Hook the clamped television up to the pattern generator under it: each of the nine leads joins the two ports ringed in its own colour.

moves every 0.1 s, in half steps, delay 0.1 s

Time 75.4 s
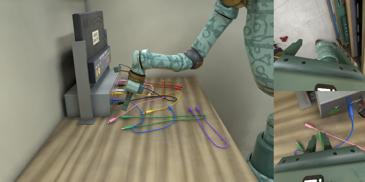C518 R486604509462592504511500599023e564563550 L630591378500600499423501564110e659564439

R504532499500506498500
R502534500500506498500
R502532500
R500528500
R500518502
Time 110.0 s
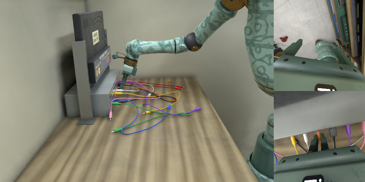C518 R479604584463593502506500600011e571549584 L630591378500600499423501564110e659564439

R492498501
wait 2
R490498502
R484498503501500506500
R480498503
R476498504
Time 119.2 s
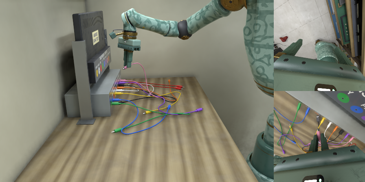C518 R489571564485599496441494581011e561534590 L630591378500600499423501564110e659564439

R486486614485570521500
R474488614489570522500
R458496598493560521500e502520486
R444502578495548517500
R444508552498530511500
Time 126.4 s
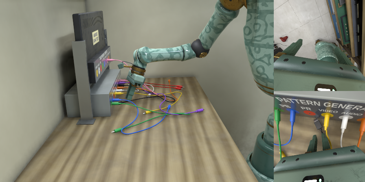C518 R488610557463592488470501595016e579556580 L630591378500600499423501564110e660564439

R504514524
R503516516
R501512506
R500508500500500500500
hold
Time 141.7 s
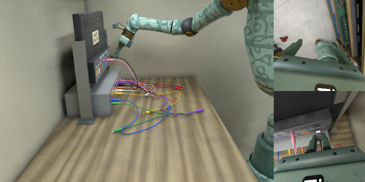C518 R470569619442581504507500600019e570532597 L630591378500600499423501564110e659564439

R512500498
R516498499
R512498500
hold
R502500500
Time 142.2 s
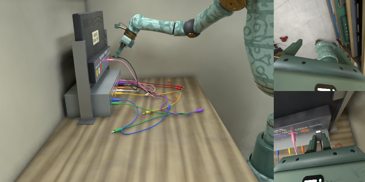C518 R472569619441580504507500600019e573534597 L630591378500600499423501564110e659564439

hold
hold
hold
hold
R500498500500500490500
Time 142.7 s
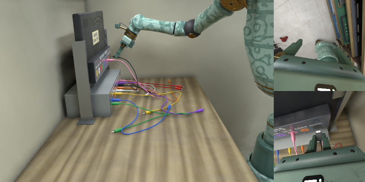C518 R472569619441580504507500600019e574534597 L630591378500600499423501564110e659564439

R502498500499498480500
R504498499497498472500
R504498499499498470500
R504496499500500474500
R504496499499500482500
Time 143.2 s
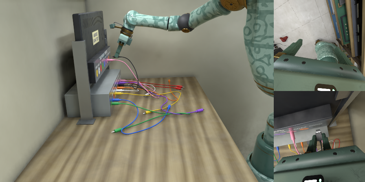C518 R473569619458591502505500600019e566526597 L630591378500600499423501564110e659564439

R502498502498500490500
hold
hold
hold
R498498498502502500500
R492498499502504500500
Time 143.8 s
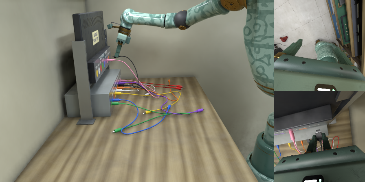C518 R473569619464593502505500600019e562522596 L630591378500600499423501564110e659564439

R490500502500504502500
R490500502
R490500502500502500500
R488498502
R488498502
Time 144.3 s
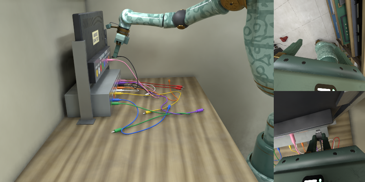C518 R470569619464593503508500600019e559521595 L630591378500600499423501564110e659564439

R488498502
R484498503
R480498503
R476498502
R472500503
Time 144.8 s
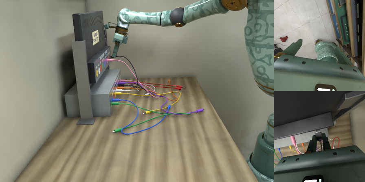C518 R469569619466594503508500600019e554518592 L630591378500600499423501564110e659564439

R476500504
R476498504
hold
R482500503
R486500502
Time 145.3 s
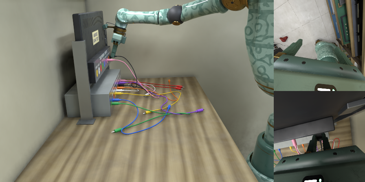C518 R468569619467594502507500600019e552517591 L631591378500600499424500564110e659564439

R490500504
hold
hold
R492498501
R494498503501502504512
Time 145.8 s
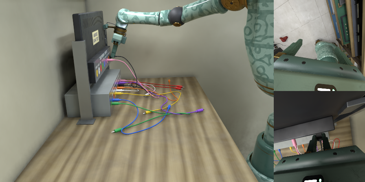C518 R468569619465594503507500600019e554518592 L630591378500600499423501564110e659564439

hold
hold
R502500500
R506498499
R520482497
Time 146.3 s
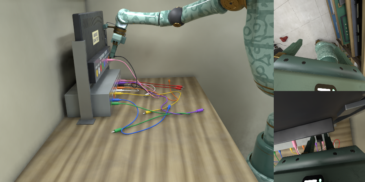C518 R467569619464593503508500600031e555519593 L630591378500600499423501564110e659564439

R539466493
R573464488
R600474481500498500491
R616494479500490500500
R620514476500480500500
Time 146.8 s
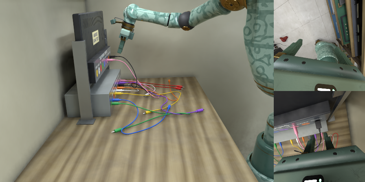C518 R481562617463593504508499600025e570525600 L630591378500600499423501564110e659564439

R613528473500456498500
R603534475500434498500
R593538476500420498500
R585540478500416498500e557528489
R580540479500414498500e540524487
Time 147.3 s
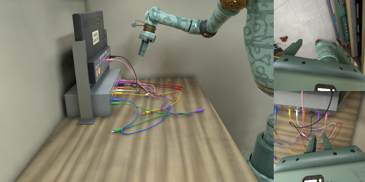C518 R511570610466593487458497591022e599537602 L630591378500600499423501564110e659564439

R576542479498412498500e531518489
R572542480498410498500e523512492
R568542483500412500500
R564542483500412500500
R562542484500412498500
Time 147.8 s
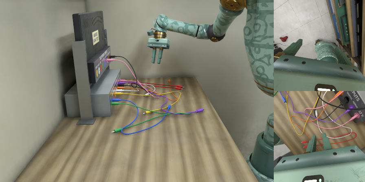C518 R528579606483593468409497542022e604541600 L630591378500600499423501564110e659564439

R561544486502412498500e501510494
R559544486502412498500e500516488
R555546487500412498500e500520486
R551548488500412498500e502514489
R545552489500416498500e505508493
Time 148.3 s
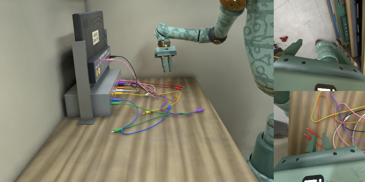C518 R544591602511594467407498464022e605544597 L630591378500600499423501564110e659564439

R539552491502420500500e505508493
R529550493500438500500e504518485
R517542495500458500500e500518486
R508526499500478500500e497506494
R502510502e498496502
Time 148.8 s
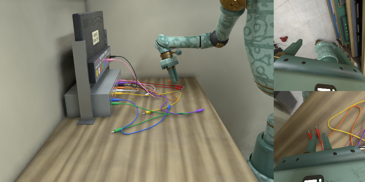C518 R553605600530593480447499415022e606547594 L630591378500600499423501564110e659564439

Re499496504
hold
hold
hold
R506502497
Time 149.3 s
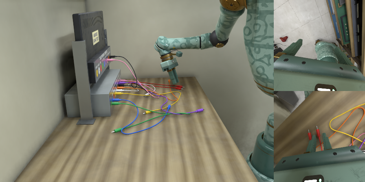C518 R553606600530593481448499415022e606547595 L630591378500600499423501564110e659564439

R511506494502502498500
R517510493
R519514493499502496500
R517520493
R513524496
